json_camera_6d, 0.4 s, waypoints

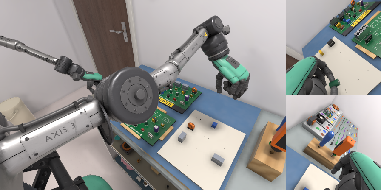R 290 -7 487, 10 76 64, 71 40 -58, 21, tips 15 21 124, 15 71 125, 7 44 74, -10 40 66, -21 39 59. L -228 -17 770, 11 78 62, -81 43 -40, 2, tips 17 -33 107, 18 -56 109, 7 -44 65, -10 -42 57, -22 -41 52. Base. Camera 551, -10 -76 -64
{"right": {"position": [0.290, -0.007, 0.487], "rotation": [0.697, -0.512, 0.502, 0.711, 0.401, -0.578], "gripper": 0.021, "thumb": [0.015, 0.021, 0.124], "index": [0.015, 0.071, 0.125], "middle": [0.007, 0.044, 0.074], "ring": [-0.010, 0.040, 0.066], "little": [-0.021, 0.039, 0.059]}, "left": {"position": [-0.228, -0.017, 0.770], "rotation": [0.578, 0.456, -0.677, -0.808, 0.434, -0.398], "gripper": 0.002, "thumb": [0.017, -0.033, 0.107], "index": [0.018, -0.056, 0.109], "middle": [0.007, -0.044, 0.065], "ring": [-0.010, -0.042, 0.057], "little": [-0.022, -0.041, 0.052]}, "base": [0.000, 0.000, 0.000]}

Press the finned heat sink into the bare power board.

{"right": {"position": [0.290, -0.007, 0.487], "rotation": [0.697, -0.512, 0.502, 0.711, 0.401, -0.578], "gripper": 0.021, "thumb": [0.015, 0.022, 0.124], "index": [0.015, 0.071, 0.125], "middle": [0.007, 0.044, 0.074], "ring": [-0.010, 0.040, 0.065], "little": [-0.021, 0.039, 0.059]}, "left": {"position": [-0.222, -0.022, 0.772], "rotation": [0.246, 0.634, -0.733, -0.964, 0.235, -0.121], "gripper": 0.000, "thumb": [0.018, -0.040, 0.105], "index": [0.020, -0.047, 0.105], "middle": [0.007, -0.044, 0.065], "ring": [-0.010, -0.042, 0.058], "little": [-0.022, -0.041, 0.052]}, "base": [0.000, 0.000, 0.000]}
